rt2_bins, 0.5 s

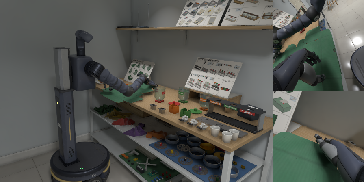R 761 -90 799, 27 29 -92, 96 -12 25, 0, tips 65 95 80, 23 80 105, 5 84 111, -13 78 105, -31 68 91. L 340 65 829, 0 0 -100, -31 95 0, 44, tips 15 -18 125, 21 -76 126, 4 -79 125, -13 -80 123, -28 -77 110. Base. Camera -692 -1657 1354, 61 75 -26, 78 -62 2

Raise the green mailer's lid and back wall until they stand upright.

0 128 128 128 128 128 128 255 128 128 128 128 128 128 128 128 128 127 128 129 128 128 128 166 170 133 129 128 200 48 128 134 128 128 121 127 127 124 128 128 124 128 128 122 126 128 128 128
